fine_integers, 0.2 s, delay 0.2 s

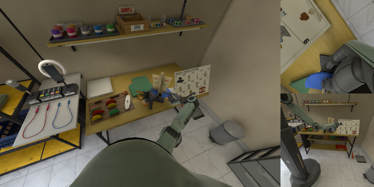R 657 -405 917, 91 42 -4, -4 -1 -100, 1, tips 16 44 148, 31 63 149, 10 66 150, -13 52 67. Base. Head -10 49. Camera 106 -14 1629, 64 -11 -76, -17 -99 0
65657,-40457,91661,-14088,9146,-8652,69,1575,4448,14810,3052,6303,14929,990,6552,14989,-1333,5194,6719,0,0,0,-1734,8595

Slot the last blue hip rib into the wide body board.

65702,-40412,91659,-14090,9140,-8662,658,1574,4036,14708,3076,6763,14832,1118,6982,14889,-1332,5202,6721,-1,0,0,-1734,8595
